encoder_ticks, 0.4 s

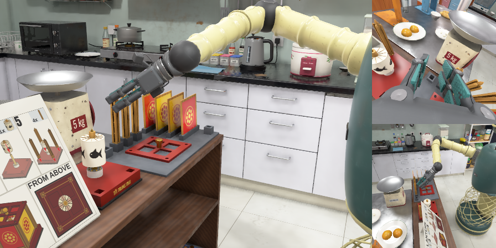R joints 108 30 74 114 44 57 83, 811 72 191, 77 30 -56, 36 -93 -1, 35. Torso joints 538. Base. Camera 209 947 468, 38 -87 -31, -91 -41 1
3272,2394,2888,3345,2544,2701,2996,35,538,0,0,2048

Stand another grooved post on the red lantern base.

3279,2377,2885,3367,2541,2893,3134,38,538,0,0,2048
